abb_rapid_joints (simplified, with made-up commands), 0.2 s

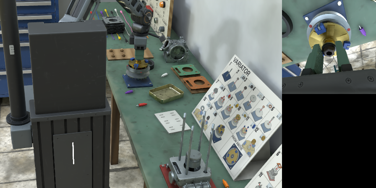R joints 55 28 105 0 47 -132, 319 -368 135, 0 0 -100, -97 22 1, 28. Torso joints 483. Base. Camera -1361 121 946, 83 -25 -50, -26 -96 6
MoveAbsJ [54.8,28.2,104.8,-0.2,47.3,-131.7], v10, fine, tool0;
g_MoveTo 28.0;
Set_torso [483.2];
Set_base [0.0,0.0,0.0];

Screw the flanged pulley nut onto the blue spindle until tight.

MoveAbsJ [54.8,28.2,104.8,-0.2,47.3,-131.6], v10, fine, tool0;
g_MoveTo 0.0;
